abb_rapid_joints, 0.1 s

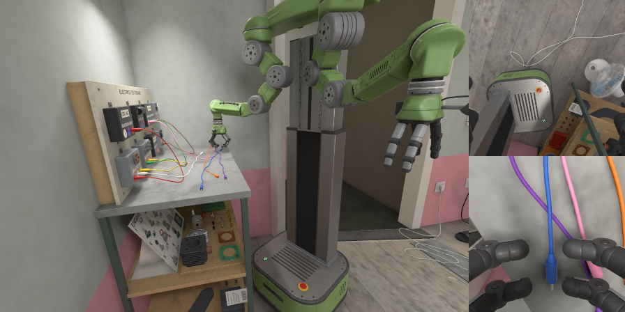R joints 78 -46 79 63 39 -117 14, 145 -496 878, 0 0 -100, 61 -79 0, 25, tips 18 -21 131, 18 20 131, -18 20 131, -18 -21 130. L joints 61 -44 93 67 114 155 -135, 239 479 1019, 0 -1 -100, 99 -14 0, 126, tips 18 74 147, 18 -74 147, -18 -74 147, -18 74 147. Torso joints 792. Base. Camera 876 598 1199, -58 -76 -28, -78 62 -7
T_ROB_R: MoveAbsJ [77.8,-46.3,78.6,62.5,39.1,-116.7,13.8], vmax, fine, tool0;
T_ROB_R: g_MoveTo 25.4;
T_ROB_R: Set_thumb [18.3,-21.1,131.0];
T_ROB_R: Set_index [18.4,20.4,130.7];
T_ROB_R: Set_middle [-18.4,20.3,130.8];
T_ROB_R: Set_ring [-18.4,-20.7,130.4];
T_ROB_L: MoveAbsJ [60.6,-44.3,92.8,66.7,114.0,155.1,-134.8], vmax, fine, tool0;
T_ROB_L: g_MoveTo 126.1;
T_ROB_L: Set_thumb [18.4,74.0,146.6];
T_ROB_L: Set_index [18.4,-74.0,146.5];
T_ROB_L: Set_middle [-18.4,-74.1,146.5];
T_ROB_L: Set_ring [-18.4,74.1,146.5];
Set_torso [792.3];
Set_base [0.0,0.0,0.0];

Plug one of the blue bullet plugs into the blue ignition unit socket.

T_ROB_R: MoveAbsJ [77.3,-44.6,75.6,61.6,36.8,-113.3,12.4], vmax, fine, tool0;
T_ROB_R: g_MoveTo 25.8;
T_ROB_R: Set_index [18.4,21.1,130.7];
T_ROB_R: Set_middle [-18.4,20.7,130.8];
T_ROB_R: Set_ring [-18.4,-20.4,130.3];
